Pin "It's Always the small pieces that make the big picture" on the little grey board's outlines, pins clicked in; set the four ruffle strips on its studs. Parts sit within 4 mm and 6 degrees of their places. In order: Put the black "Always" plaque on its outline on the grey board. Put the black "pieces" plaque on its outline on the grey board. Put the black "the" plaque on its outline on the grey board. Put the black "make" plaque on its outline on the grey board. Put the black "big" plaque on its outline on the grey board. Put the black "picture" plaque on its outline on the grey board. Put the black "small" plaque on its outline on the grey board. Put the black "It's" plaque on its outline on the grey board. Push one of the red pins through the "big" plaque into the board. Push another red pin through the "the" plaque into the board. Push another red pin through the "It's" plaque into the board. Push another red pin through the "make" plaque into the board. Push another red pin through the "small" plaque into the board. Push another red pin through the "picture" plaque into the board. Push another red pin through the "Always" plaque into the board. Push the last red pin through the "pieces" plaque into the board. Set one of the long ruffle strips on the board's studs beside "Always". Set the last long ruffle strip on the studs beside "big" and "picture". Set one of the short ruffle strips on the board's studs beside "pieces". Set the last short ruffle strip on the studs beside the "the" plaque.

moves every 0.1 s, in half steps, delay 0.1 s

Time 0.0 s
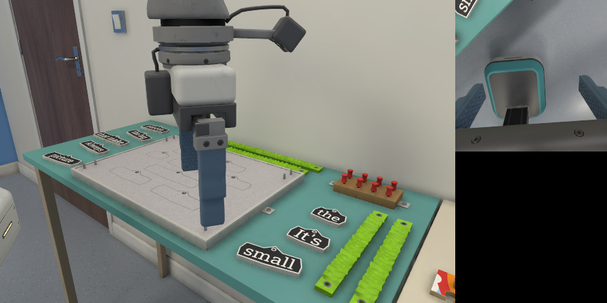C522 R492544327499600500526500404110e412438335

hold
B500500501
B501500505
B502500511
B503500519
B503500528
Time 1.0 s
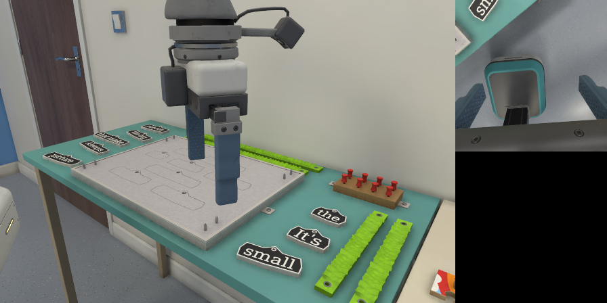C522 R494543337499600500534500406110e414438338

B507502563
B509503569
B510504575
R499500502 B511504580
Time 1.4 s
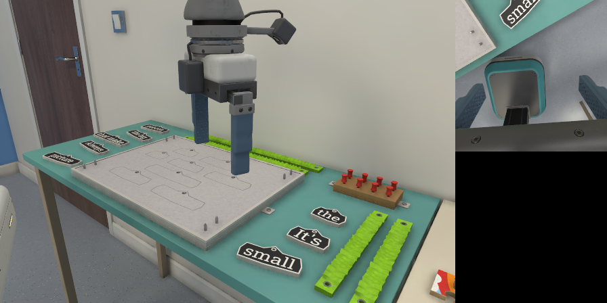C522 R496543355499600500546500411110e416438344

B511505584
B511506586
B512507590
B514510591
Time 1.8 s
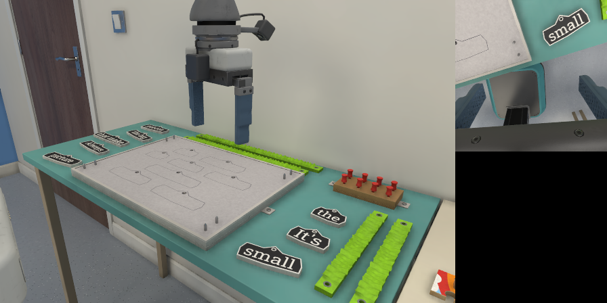C522 R494543380499600500563500422110e418438354

B513509590
B510508592
B512513589
B512515588
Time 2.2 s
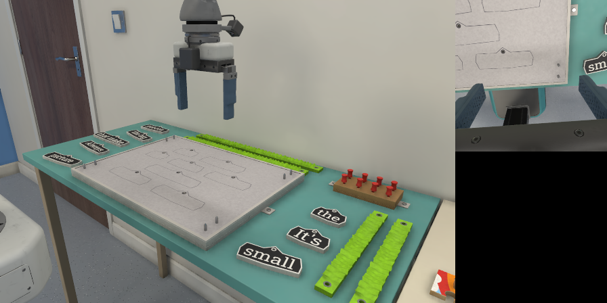C522 R486543411499600500580501440110e418438367

B510513594
R501496489 B514518591
B517521588
B514516586
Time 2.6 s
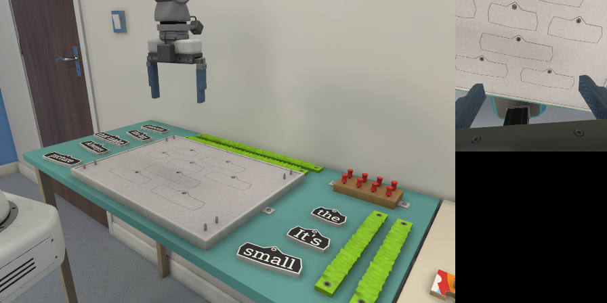C522 R467544442500600499593500463110e414438380

B516520587
B518524582
B516521587
B518523587
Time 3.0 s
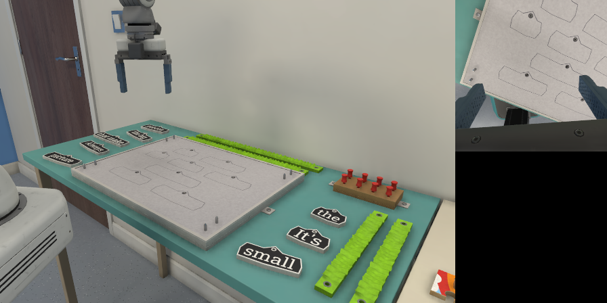C522 R442544466500600499599500489110e408438392

B520528580
B518524583
B517525585
B518531577
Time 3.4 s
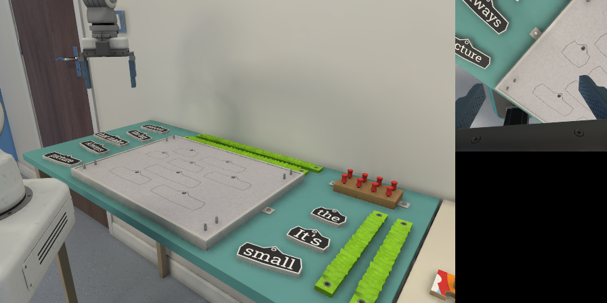C522 R416543481500600500599501514110e399438402

B515528580
B513529581
B515534569
B512533570
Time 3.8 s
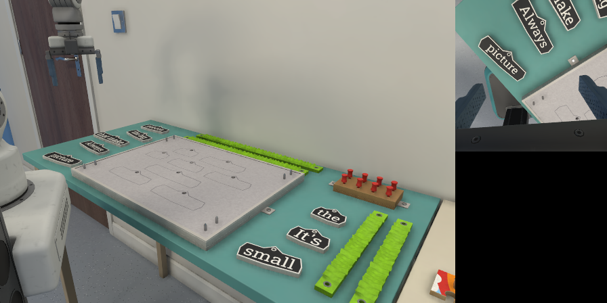C522 R387543491500600499593501536110e388438411

B511533570
B512537562
B510537560
B507536558
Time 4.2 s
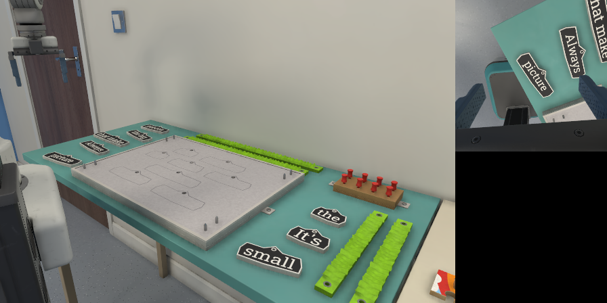C522 R359544495500600499585500553110e377438416

B508539548
B507541542
B505540539
B504541534
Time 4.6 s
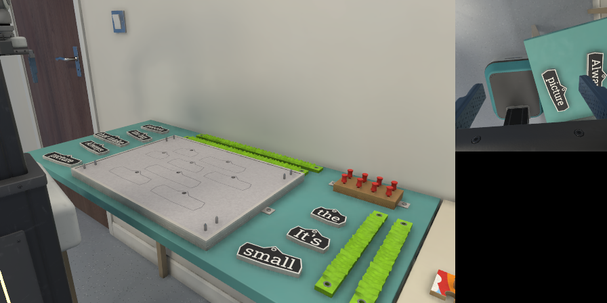C522 R339544494500600499575500566110e369438418

R500500500 B502543529
B501542524
B500543518
B499544510
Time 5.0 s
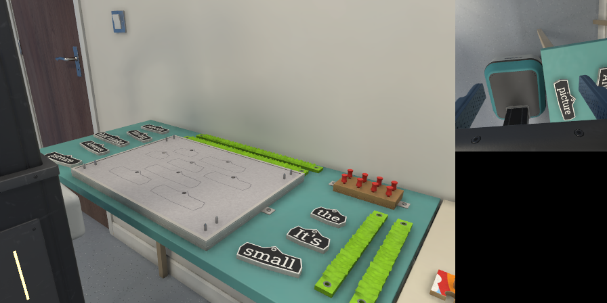C522 R328543491500600499569500573110e363438419

B497544506
R505498499 B496544506
hold
hold
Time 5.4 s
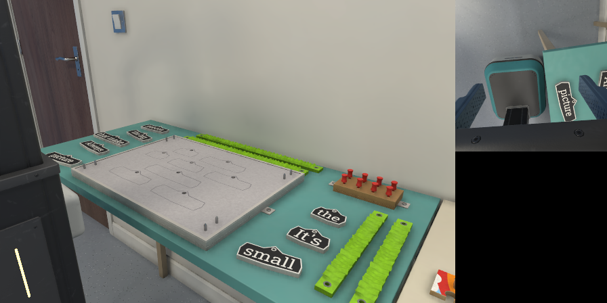C522 R327543491500600499568500573110e362438419

hold
hold
hold
R516506504500500500460 B500500500
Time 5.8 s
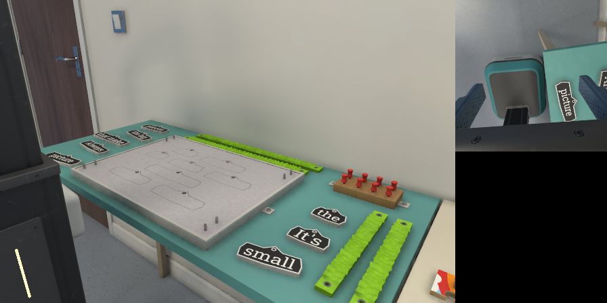C522 R327544491500600499568500573110e362438419

R536516509500500500460
R560528520500502500460
R578536524
R587540524500504500460
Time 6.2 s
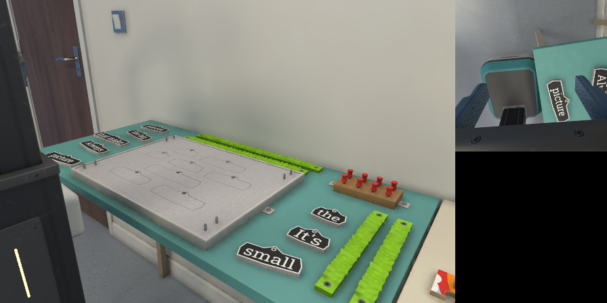C522 R336548495500600499569501572097e363438421

R588544527501504498465
R590548528
R591550526501502498500
R588552527500504500500
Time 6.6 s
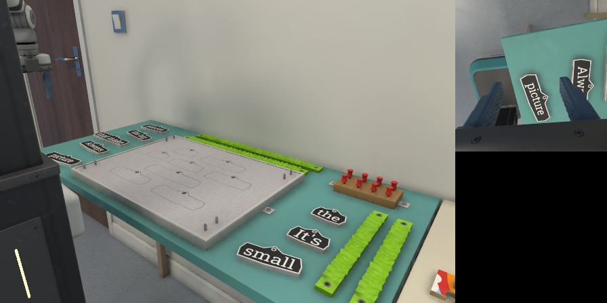C522 R355557500500600499571500571061e368440428

R586556526
R582560526501504498500
R578564524
R572572523503504499500
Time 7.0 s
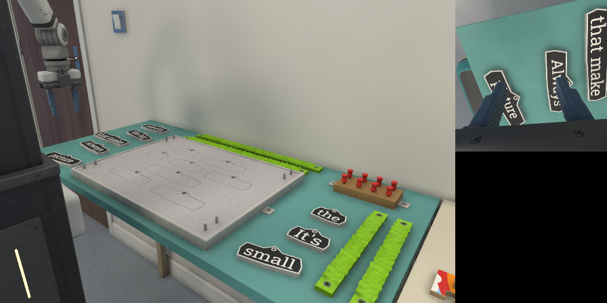C522 R373570505500600499573501569057e373444438

R567576520
R551576515500502500500
R534568510
R518552505
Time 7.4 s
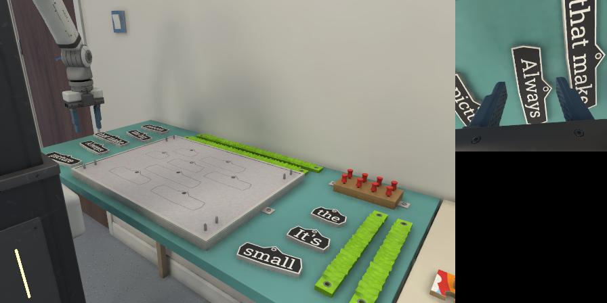C522 R385586509499600499574501567057e380452451

R506534501
R500516500
hold
hold
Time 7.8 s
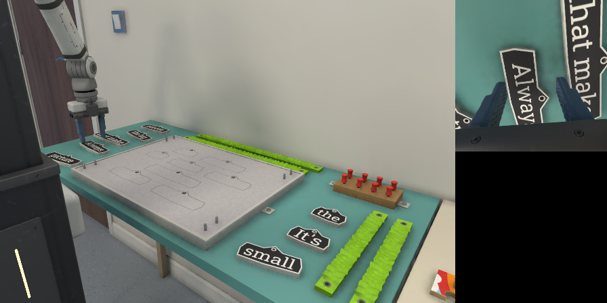C522 R387592510500600500574501567057e381457457

hold
hold
R497498498500498500500
R493500496500496500500
R489510491500496500500
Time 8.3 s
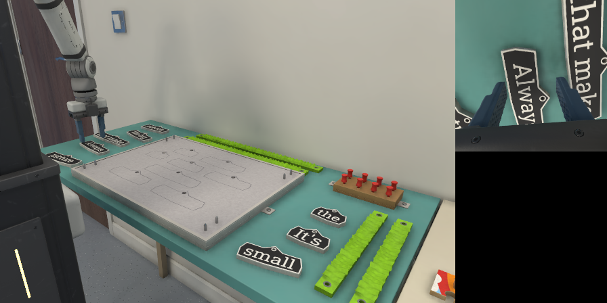C522 R386592509500600500573500568057e381457457

R487522490
R492524493
R498520499
R500514500
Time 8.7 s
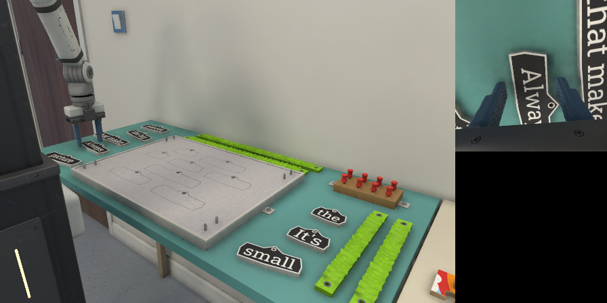C522 R384596508500600500572500569057e380458458

R500510500
hold
hold
R500500500500500500478
hold
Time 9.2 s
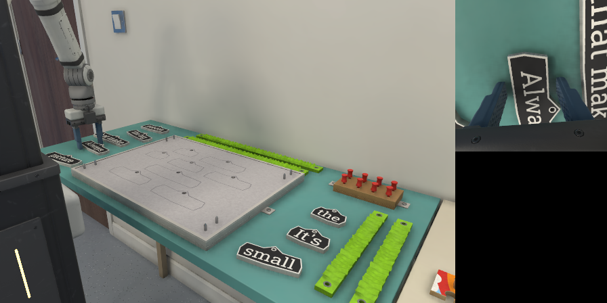C522 R384597508500600500572500569057e380459460

hold
hold
hold
hold
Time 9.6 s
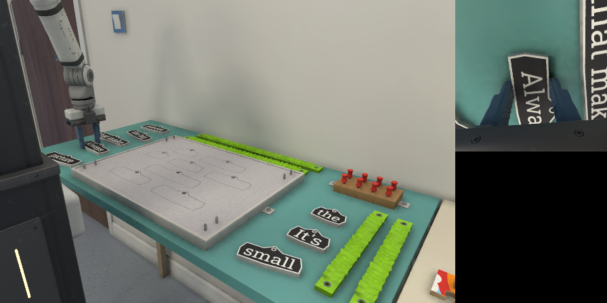C522 R384598508500600500572500569041e380459460

R500496500
R503480499
R509460496
R535444483
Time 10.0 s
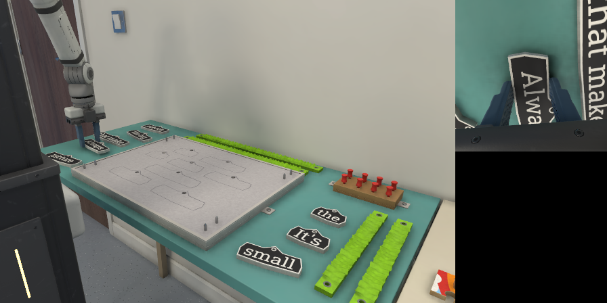C522 R385595508500600500572500569040e380458459

R562440471
R586452462500498500500
R597470459
R603484457498496499500
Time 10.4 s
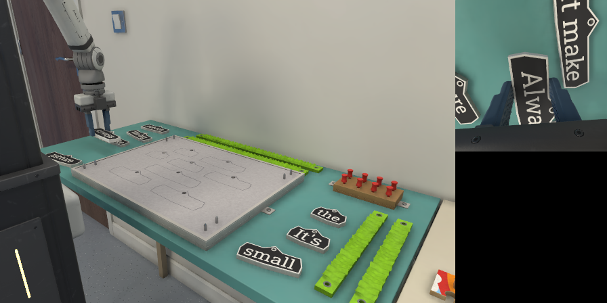C522 R399584502499600500572500570040e386451449

R605492454
R605496454501498498500
R605498454501498498500
R605500454
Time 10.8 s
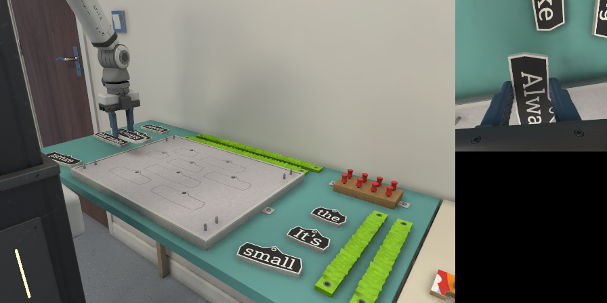C522 R420582492499600500570500571040e396449442

R605500456498498499500
R605500456498496499500
R605500454
R605500454499498497500
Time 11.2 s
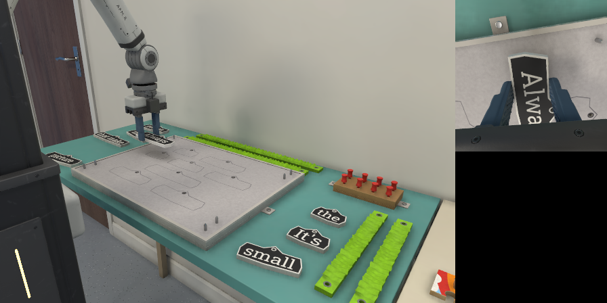C522 R442582483499600500569501573040e407450438

R604500455499498497500
R604500455
R604500455500498500500
R605504454500496500500
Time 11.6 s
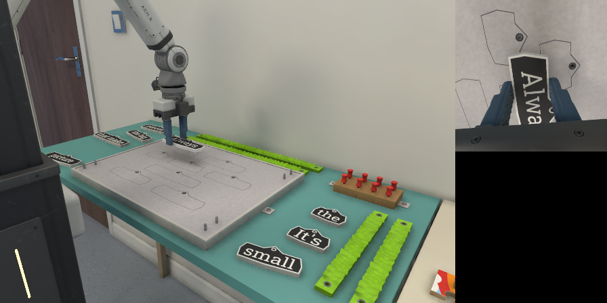C522 R464582473499600500568501573040e418453433

R601508456
R592516460
R576524467
R549528479
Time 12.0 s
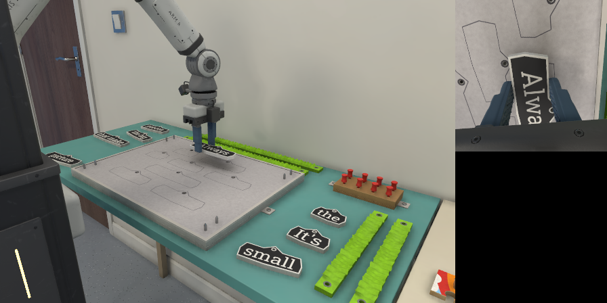C522 R485585465499600500567501575040e430458430

R524526491
R506514497
R500506500
hold
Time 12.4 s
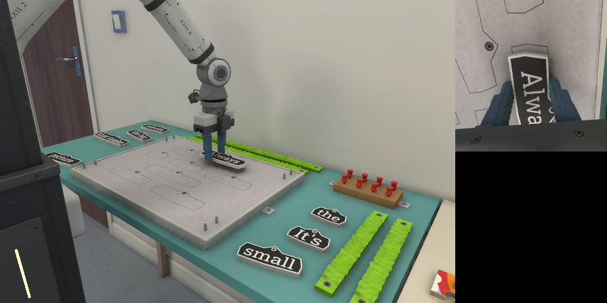C522 R490589463499600500567500575040e435463430

hold
R498506503500498500500
R496512507
R495516509500498500500
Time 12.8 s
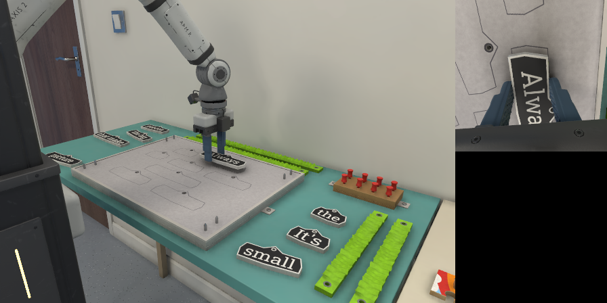C522 R489590463499600500566500575040e435463430

R499512506
R499508502
R500506500500500500510
R500504500500500500509
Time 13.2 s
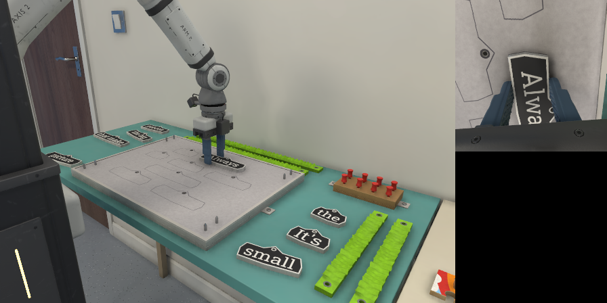C522 R489593464499600500566500575040e436464431

hold
hold
R499496502
R498480503
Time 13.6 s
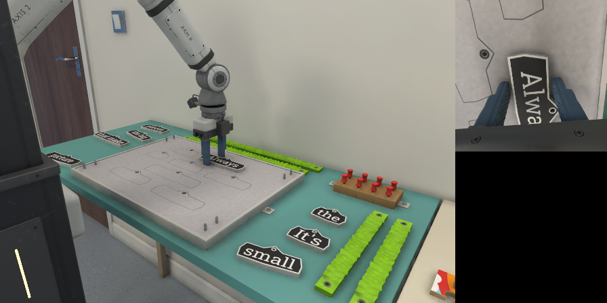C522 R489593464499600500566500575049e436465431

R492462509
R474456534
R454462564
R443476585
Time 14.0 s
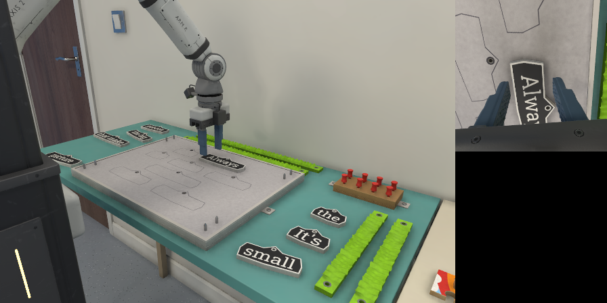C522 R485586469499600500566500575049e432461431

R437488591500500500507
R436496592
R436498592
R436500592
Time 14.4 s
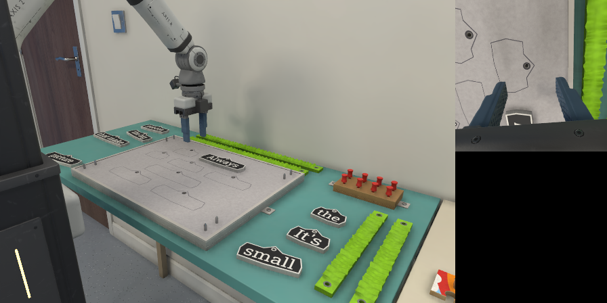C522 R472583488500600500566500575056e425460440

R434500591
R435500594
R436500592
R436500592
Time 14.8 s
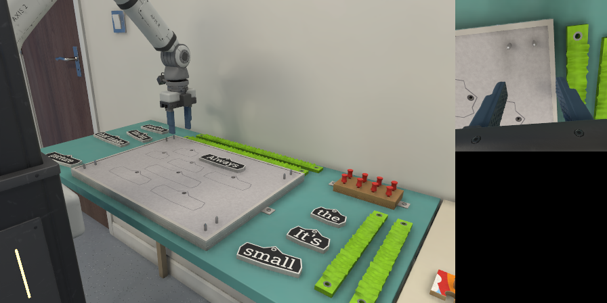C522 R458583507500600499566501575056e418463450

R436498592
R434500591
R434500591
R436500592502498501500
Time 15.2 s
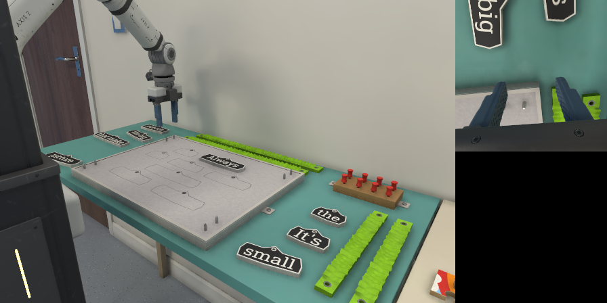C522 R445583527500600499566501575056e411468460

R436502592
R436506592
R438512589500500500500
R444522578
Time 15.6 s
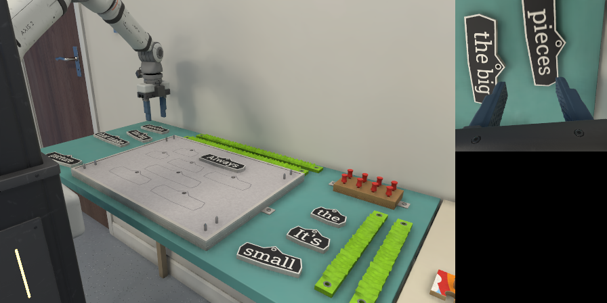C522 R431584547500600500565500576056e404477470

R454532564
R473532540
R487528518
R497516505
